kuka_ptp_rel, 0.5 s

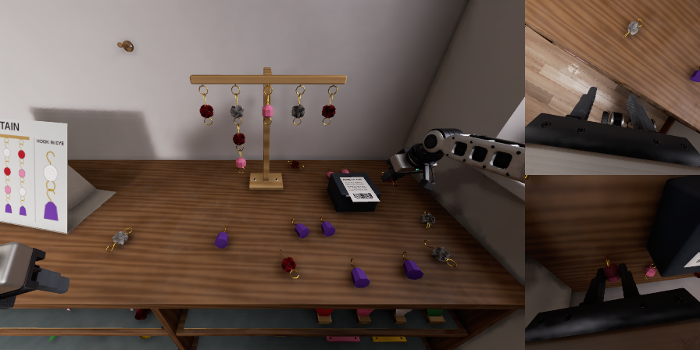R joints 75 75 -88 61 95 -48 -3, 508 -616 843, 48 -10 -87, 21 98 0, 26. L joints 67 68 -61 136 71 -93 -116, 377 240 931, 34 0 -94, 0 -100 0, 56. Torso joints 359. Base. Head -19 35. Camera 123 -29 1249, 77 -27 -58, -33 -94 0

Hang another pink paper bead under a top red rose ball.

R: PTP_REL {A1 9.79, A2 5.09, A3 8.51, A4 15.55, A5 3.80, A6 -28.08, A7 -24.99}
R: GRIP(22.2)
